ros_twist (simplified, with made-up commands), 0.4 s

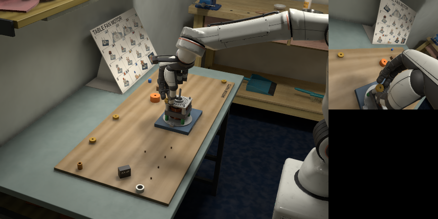R 629 -8 130, 0 0 -100, 64 -77 0, 22, tips 19 45 176, 34 88 178, 8 89 178, -14 61 80, -32 59 72. Base. Camera 213 1103 766, 31 -81 -50, -92 -38 4

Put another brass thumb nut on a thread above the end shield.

twist: {linear: {x: 0.023, y: 0.006, z: 0.049}, angular: {x: 0.00, y: 0.00, z: 0.02}}
gripper: {position: 0.028}
thumb: {thumb_x: 0.002, thumb_y: -0.004, thumb_z: 0.000}
index: {index_x: 0.000, index_y: 0.006, index_z: 0.000}
middle: {middle_x: 0.000, middle_y: 0.003, middle_z: 0.000}
ring: {ring_x: 0.000, ring_y: -0.008, ring_z: 0.020}
little: {little_x: 0.002, little_y: -0.005, little_z: 0.015}
cmd_vel: {linear: {x: 0.000, y: 0.000}, angular: {z: 0.000}}
